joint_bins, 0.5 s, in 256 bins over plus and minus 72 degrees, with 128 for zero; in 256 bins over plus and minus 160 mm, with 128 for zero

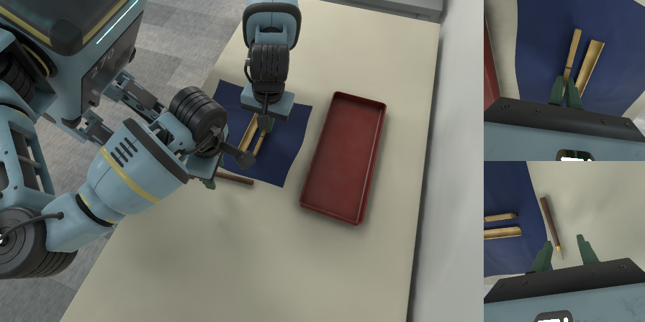R joints 114 44 -75 112 87 -100 -120, 485 -198 862, 0 1 -100, 12 -99 -1, 47. L joints 126 7 -96 79 -86 85 -17, 538 -16 830, 0 0 -100, -100 -1 0, 8. Torso joints 316. Base. Camera 672 -433 1440, -22 43 -87, 92 39 -4

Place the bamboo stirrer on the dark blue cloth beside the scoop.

128 128 128 128 128 128 128 110 127 128 128 128 127 127 127 53 128 128 128 128
